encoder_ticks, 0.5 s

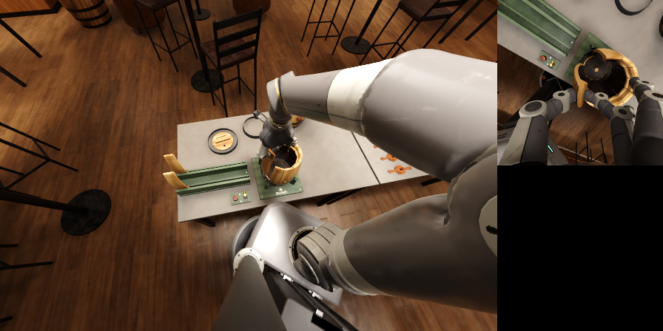R joints -57 0 -12 130 -16 59 51, 321 258 346, 0 0 -100, 93 -37 0, 9, tips 0 -18 175, 30 95 176, 0 14 177, -30 97 176. Torso joints 831. Base. Camera -7 185 917, 37 20 -91, 47 -88 0
1404,2048,1912,3524,1869,2716,2625,9,0,-18,175,30,95,176,0,14,177,-30,97,176,831,0,0,2048

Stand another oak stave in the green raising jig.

1414,2067,1910,3558,1892,2662,2614,0,0,-3,169,30,95,176,0,-8,167,-30,97,176,831,0,0,2048
